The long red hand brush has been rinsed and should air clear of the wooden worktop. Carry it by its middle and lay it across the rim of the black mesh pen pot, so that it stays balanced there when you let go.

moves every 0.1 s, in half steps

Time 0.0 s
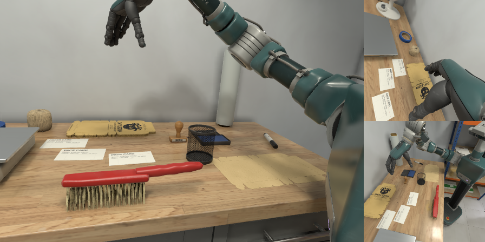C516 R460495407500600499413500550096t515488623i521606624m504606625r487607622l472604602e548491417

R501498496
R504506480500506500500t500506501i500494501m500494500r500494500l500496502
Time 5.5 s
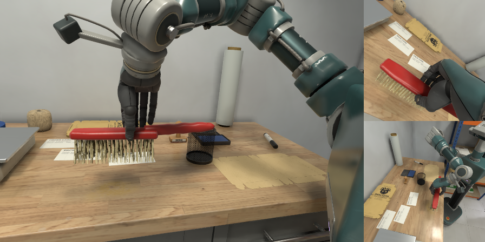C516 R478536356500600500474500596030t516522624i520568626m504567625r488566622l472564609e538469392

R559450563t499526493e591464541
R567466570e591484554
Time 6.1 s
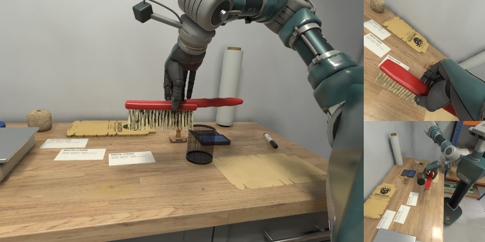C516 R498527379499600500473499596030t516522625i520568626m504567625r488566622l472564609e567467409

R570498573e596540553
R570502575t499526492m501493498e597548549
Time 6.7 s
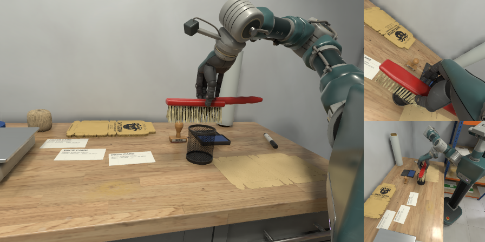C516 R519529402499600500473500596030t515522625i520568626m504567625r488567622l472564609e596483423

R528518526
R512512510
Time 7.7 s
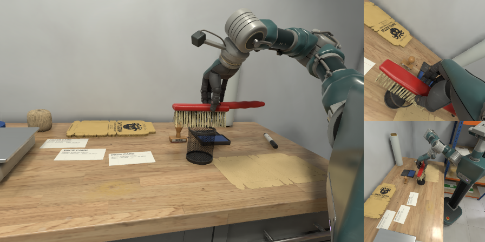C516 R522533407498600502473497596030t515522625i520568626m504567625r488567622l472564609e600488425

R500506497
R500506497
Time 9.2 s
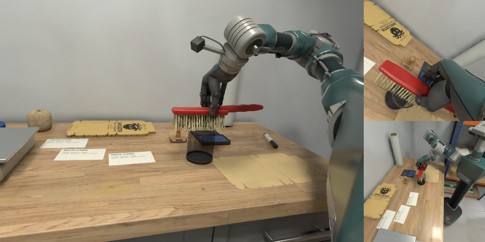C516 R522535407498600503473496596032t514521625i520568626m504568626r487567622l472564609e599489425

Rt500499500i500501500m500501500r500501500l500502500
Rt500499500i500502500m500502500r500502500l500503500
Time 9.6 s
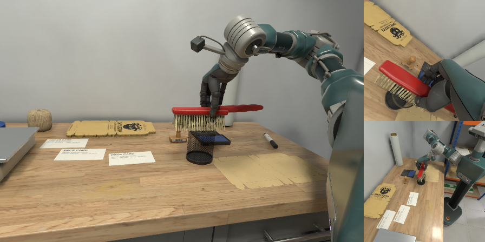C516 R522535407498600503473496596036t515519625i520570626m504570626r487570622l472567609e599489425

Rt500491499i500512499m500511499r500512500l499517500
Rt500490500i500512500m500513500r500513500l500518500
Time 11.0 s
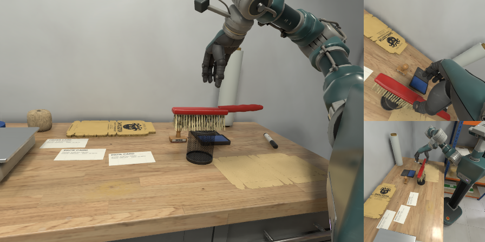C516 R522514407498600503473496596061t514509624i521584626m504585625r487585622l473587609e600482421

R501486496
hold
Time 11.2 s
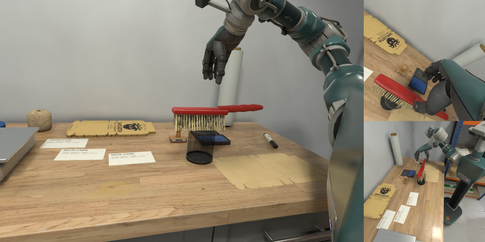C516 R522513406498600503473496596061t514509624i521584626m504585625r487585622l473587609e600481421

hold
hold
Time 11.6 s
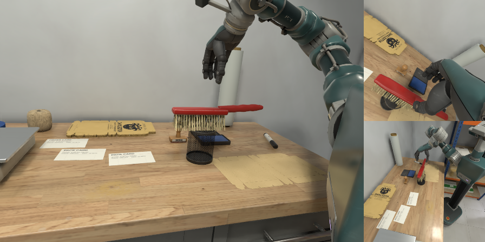C516 R522513406498600503473496596061t514509624i521584626m504585625r487585622l473587609e600481421

hold
hold
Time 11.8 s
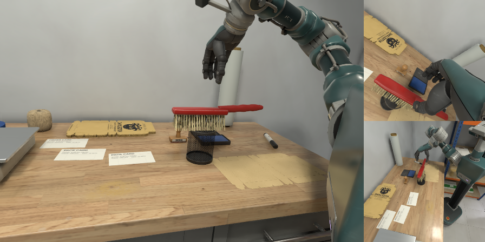C516 R522513406498600503473496596061t514509624i521584626m504585625r487585622l473587609e600481421

hold
hold
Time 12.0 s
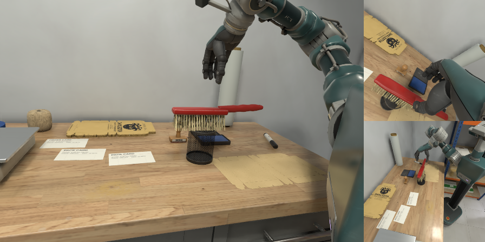C516 R522513406498600503473496596061t514509624i521584626m504585625r487585622l473587609e600481421

done
